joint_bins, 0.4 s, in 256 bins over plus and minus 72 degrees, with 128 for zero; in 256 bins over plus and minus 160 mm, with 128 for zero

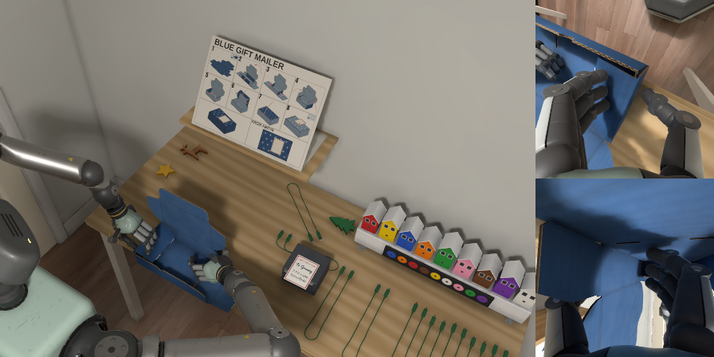R joints 79 53 -117 104 -2 7 -30, 561 -82 820, 35 77 -53, -93 34 -12, 56, tips 0 -38 145, 23 36 146, 0 36 146, -23 36 146. L joints 99 45 -116 114 -47 6 83, 476 106 847, 2 -40 -91, -25 88 -40, 45, tips 0 32 145, 23 -30 147, 0 -31 146, -23 -28 146. Torso joints 688. Base. Camera -123 -682 2243, 57 32 -75, 52 -85 3

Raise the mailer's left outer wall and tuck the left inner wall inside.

128 128 128 128 128 128 128 107 128 128 128 128 128 128 128 128 128 128 128 128 132 117 124 121 127 131 112 90 128 128 128 128 128 128 128 128 128 128 126 128 127 128 128 128
